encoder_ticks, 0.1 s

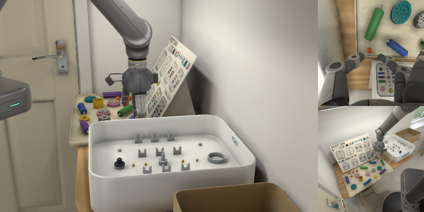R joints -41 30 11 110 -16 46 -96, 379 400 67, -4 4 -100, -74 68 5, 35, tips 0 -30 176, 30 124 157, 0 28 178, -30 125 157. Torso joints 758. Base. Camera 1130 -534 539, -55 77 -34, 81 58 0
1585,2394,2172,3299,1867,2577,950,35,0,-30,176,30,124,157,0,28,178,-30,125,157,758,0,0,2048

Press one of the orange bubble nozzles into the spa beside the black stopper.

1586,2408,2171,3301,1868,2558,956,28,0,-26,176,30,124,157,0,24,178,-30,125,157,758,0,0,2048
